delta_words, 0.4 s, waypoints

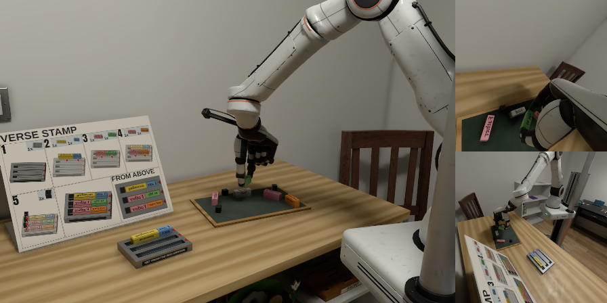R 65 454 1232, -7 100 4, 41 -1 91, 29, tips 21 32 177, 21 101 178, 9 64 90, -14 61 80, -31 59 73. Camera 548, 1 29 96, 100 -2 0

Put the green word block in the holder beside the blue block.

R left 10 up 9 near 29 tipnear 1 ccw 33 tipleft 1 close 15t500504499i501496499m500499506r500499506l501498505
